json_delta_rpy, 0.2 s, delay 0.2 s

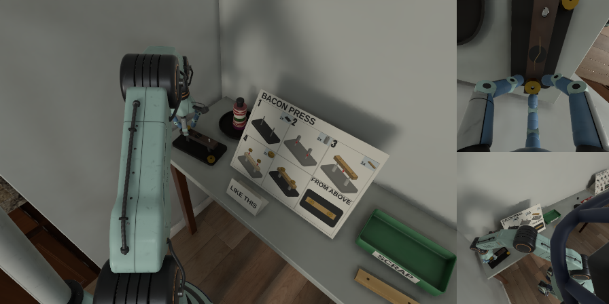R 541 281 82, 0 0 -100, -87 50 -1, 36, tips 0 -26 146, 22 13 146, -23 13 147. Base. Camera -71 -189 811, 59 29 -76, 43 -90 -1

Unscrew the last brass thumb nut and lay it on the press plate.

{"arm": {"rotation": {"roll": 0.0, "pitch": -0.1, "yaw": -25.5}}}
